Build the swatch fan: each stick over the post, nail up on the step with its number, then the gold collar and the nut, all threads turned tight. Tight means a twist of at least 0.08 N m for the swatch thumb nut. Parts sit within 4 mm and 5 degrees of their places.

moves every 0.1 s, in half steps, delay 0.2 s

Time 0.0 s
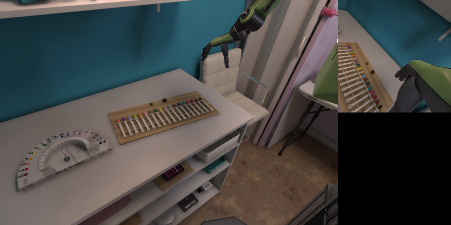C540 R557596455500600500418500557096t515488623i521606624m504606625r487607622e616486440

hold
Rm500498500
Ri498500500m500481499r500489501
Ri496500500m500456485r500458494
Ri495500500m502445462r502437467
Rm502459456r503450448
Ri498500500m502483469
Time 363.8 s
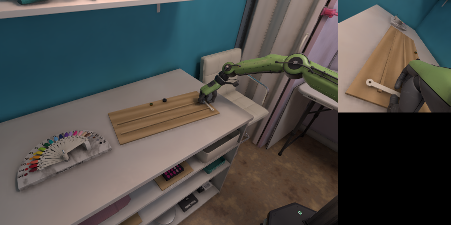C540 R559664465498600500404498473006t517531607i518562608m506543574r490540566e640590440

R500500500t500504499i500496500
Rt500505499i500495500
Rt500505500i501495500
Ri501495500
Ri501495500
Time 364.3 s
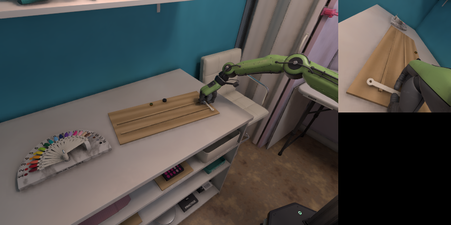C540 R559664465498600500404498473000t517536606i518558608m506543574r490540566e640591440

Rt500498499i500499499
Rm500501498r500500498
hold
Rt500502500i500498500m500500498r500500498
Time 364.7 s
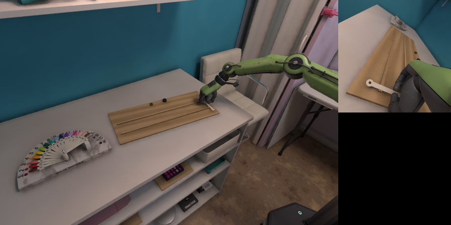C540 R559664465498600500404498473000t517534606i519556608m506543573r490540565e640591440

Rm500500498r500500498
hold
R498496501i500498499
R496492502
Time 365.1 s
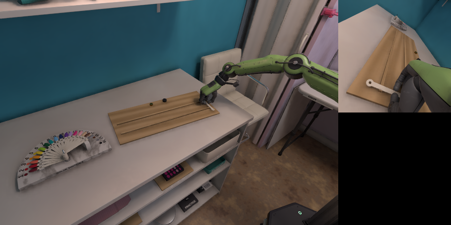C540 R559664465498600500404498473000t517535606i519556608m506544571r490540563e640591440

R497484499498498501500
R499478498498496501500
R500472500497494499500
R500472500497494499500
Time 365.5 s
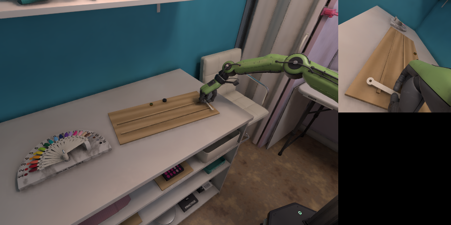C540 R559661465497600499404497472000t517535607i519555608m506544570r490540562e640590440

R500482500
R500492500
hold
hold
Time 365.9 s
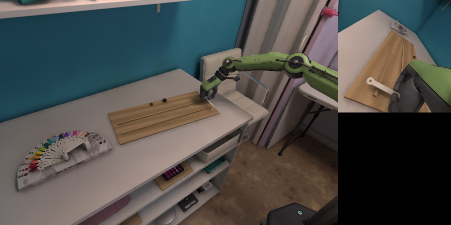C540 R559657465498600497405497469000t517535607i519555608m506544570r490540562e640589439

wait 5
R483498502502506513500
R466496503502512528500
R461494501503516534500
R462494500503518534500
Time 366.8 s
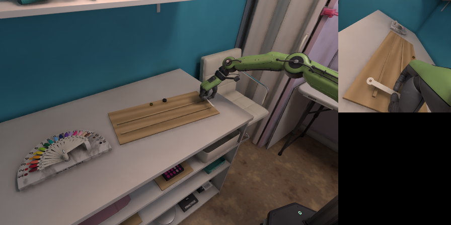C540 R556657465492600498404492472000t517535607i519555608m506544570r490540562e642589441

R465492497505520533500
R471492496505520533500
R475492494505522533500
R478494495504524531500
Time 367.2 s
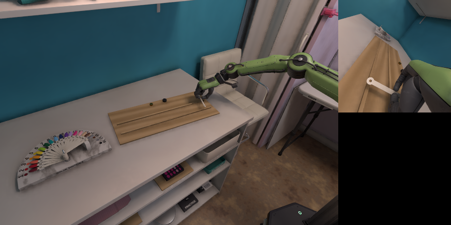C540 R548656466471596502406471483000t517535607i519555608m506544570r490540562e647591444

R480494492503524530500
R485492487503526530500
R489490486504528527500
R490486483504530522500
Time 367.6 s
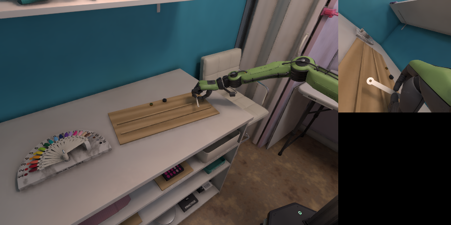C540 R542653464449585513414449499000t517535607i519555608m506544570r490540562e656602450

R491482482502534519500
R489478481502536517500
R488474479501538511500
R486470476498538505500
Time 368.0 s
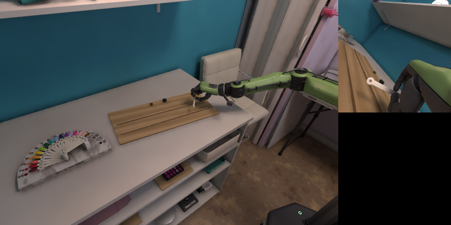C540 R540649461441576527425436517000t517535607i519555608m506544570r490540562e659618449

R486464471494538496500
R490460469489536490500
R494458465484530485500
R500462462481526483500
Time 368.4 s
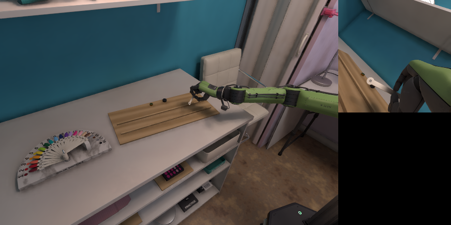C540 R537644456450576540434436538000t517535607i519555608m506544570r490540562e649636438

R502472459478520477500
R504482454475516476500
R504490445473512475500
R507496441473508475500
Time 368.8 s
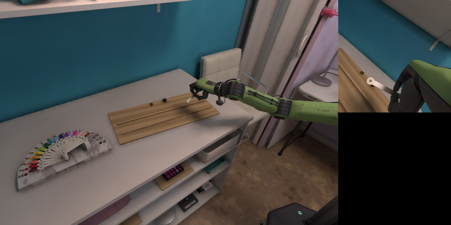C540 R538637447468588535434453558000t517535607i519555608m506544570r490540562e634639424

R508504434472506474500
R509512427472504474500
R510516420472502474500
R513520416472502474500
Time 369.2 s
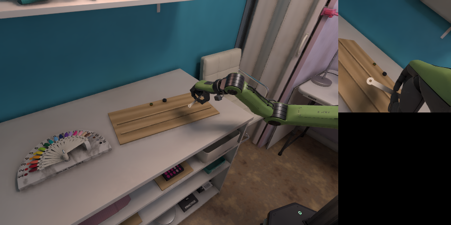C540 R540638433487598517431479569000t517535607i519555608m506544570r490540562e624637412

R515522411474502473500
R516522413476502474500
R511512444485500483500
R504504480
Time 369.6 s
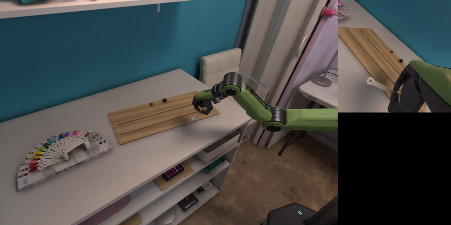C540 R543642416505600500430503572000t517535607i519555608m506544570r490540562e618635403

R500500500
hold
hold
hold
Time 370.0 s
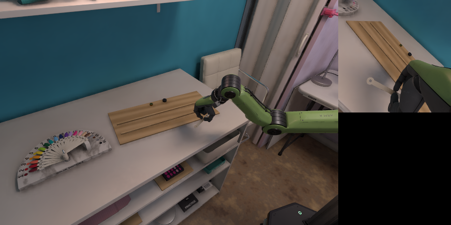C540 R545643409512599493431513571000t517535607i519555608m506544570r490540562e616635399

hold
R498500501
hold
hold
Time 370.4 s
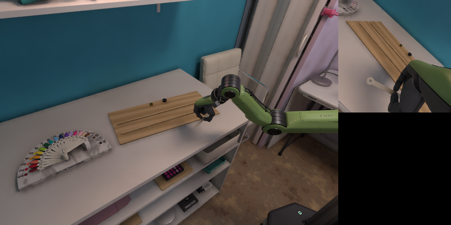C540 R545643409512599493431513571000t517535607i519555608m506544570r490540562e616635399

hold
B502500500
B507500500
B516500500
B525500500
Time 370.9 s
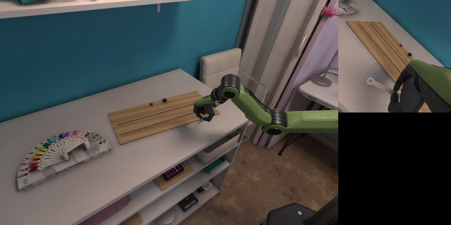C540 R544643409512599493431513571000t517535607i519555608m506544570r490540562e616634399

B533500501
B540500501
B548500500
B554500500
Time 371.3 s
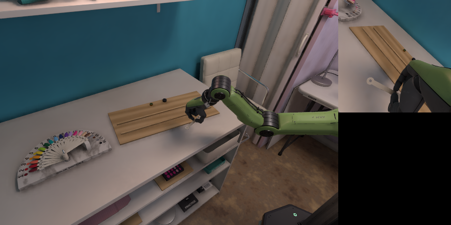C540 R531643405512599493431513571000t517535607i519555608m506544570r490540562e603634394

B559500500
B564500501
B567500500
B570500500
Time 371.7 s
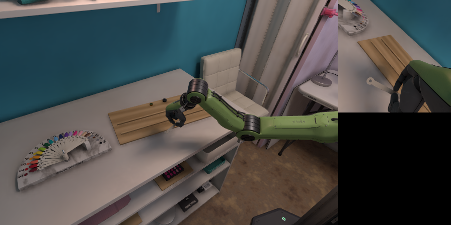C540 R508643397512599493431513571000t517535607i519555608m506544570r490540562e579634387

B572500500
B573500501
B572500501
B570500500
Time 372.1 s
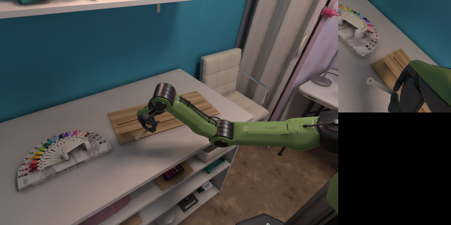C540 R482643389512599493431513571000t517535607i519555608m506544570r490540562e558634380

B567500500
B563500500
B559500500
B554500500
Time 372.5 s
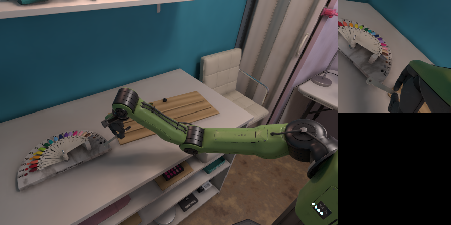C540 R451643378512599493431513571000t517535607i519555608m506544570r490540562e523634368

B548500500
B540500501
B533500501
B525500500
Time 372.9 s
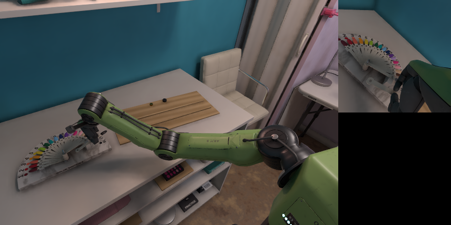C540 R431644371513599493431514571000t517535607i519555608m506544570r490540562e503634362

B517500500
B508500500
hold
hold
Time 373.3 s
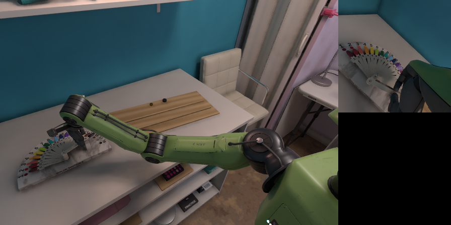C540 R423644369513599493431514571000t517535607i519555608m506544570r490540562e495634359

hold
hold
R487510519497508499500
R478516537494514501500
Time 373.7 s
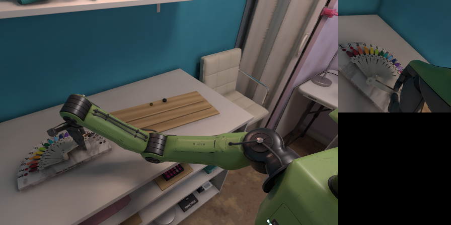C540 R424643369512599493431513571000t517535607i519555608m506544570r490540562e495634359

R480516532496512500500
R491510513
R498504501
hold
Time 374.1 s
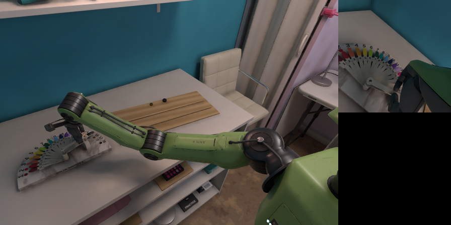C540 R420646374512599489436516575000t517535607i519555608m506544570r490540562e494631360

hold
hold
R498504501
R498506501
R498506501
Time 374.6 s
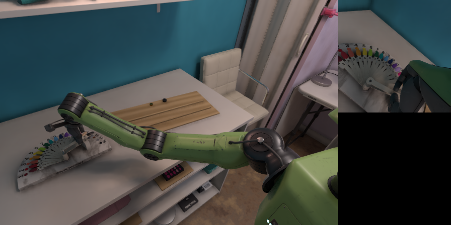C540 R420646374512599490436516575000t517535607i519555608m506544570r490540562e495632360

R498506501
R500506500
R500506500
R500506500
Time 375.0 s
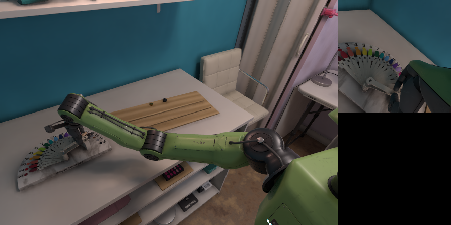C540 R420648375512599490436516575000t517535607i519555608m506544570r490540562e495632360

R500506500500502500500
R502504499
hold
hold
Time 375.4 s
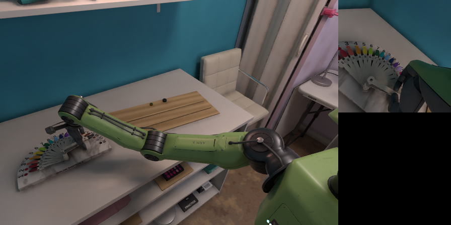C540 R420649375512599490437516576000t517535607i519555608m506544570r490540562e495633360

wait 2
R500500500
hold
R500502500
hold
R501502502
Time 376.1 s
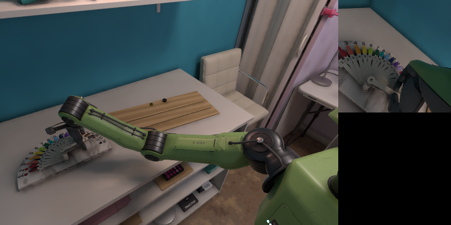C540 R420650375512599490437516576000t517535607i519555608m506544570r490540562e495633360

R500504500
hold
hold
hold
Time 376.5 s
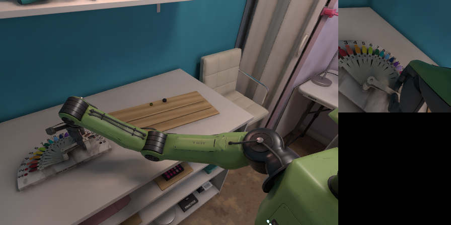C540 R420650375512599490437516576000t517535607i519555608m506544570r490540562e495633360

R502502499
hold
R500502500500500500500
R500502500t500502498i500499500
hold
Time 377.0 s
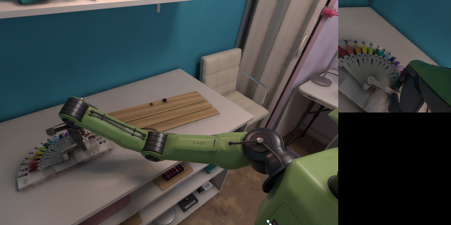C540 R420651375512599490437516576000t517535607i519555608m506544570r490540562e495633360

R500502500
Rt501502499
hold
R502500499
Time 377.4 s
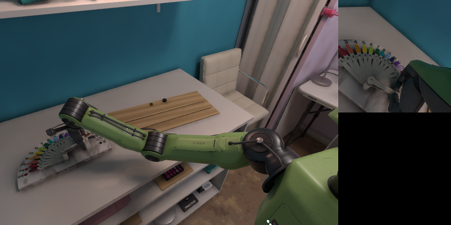C540 R420651375512599490437515576000t517535606i519555608m506544570r490540562e495634360

hold
hold
R505502496503502507500
R507502492506502513500
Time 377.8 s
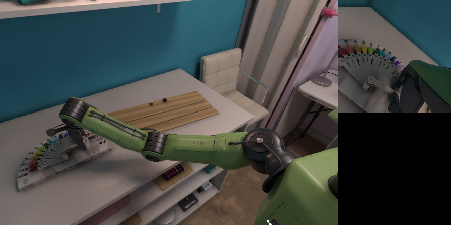C540 R420651375512599490437515576000t517535606i519555608m506544570r490540562e495634360

R505502493504502509500
R501500497502500504500
hold
hold
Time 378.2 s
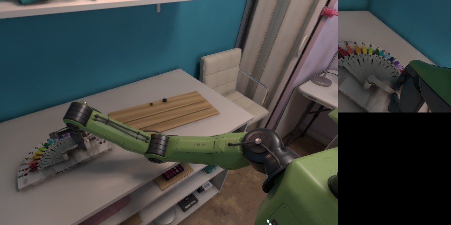C540 R421651374506600493437509577000t518535606i519555608m506544570r490540562e498638361

hold
Rt500501500i500499500
Rt500499500i500501500
Rt500498500i500502500
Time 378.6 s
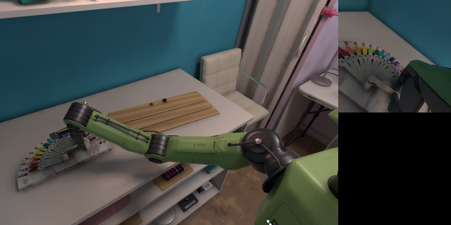C540 R421651374506600493437509577000t518535606i519555608m506544570r490540562e498638361

Rt500496500i499504500
Rt500496500i499506500m500500501r500500501
Rt500499500m500500502r500500502
Rm500500502r500500503
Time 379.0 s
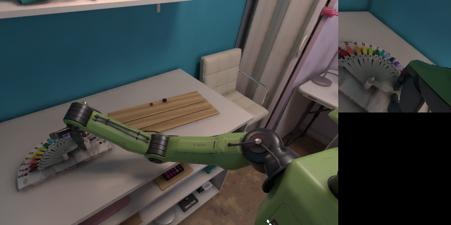C540 R420652374506600493437509577004t518532606i518558608m506544570r490540562e498638361

Rm500500502
Rm500500502
Rr500500501
R500494500
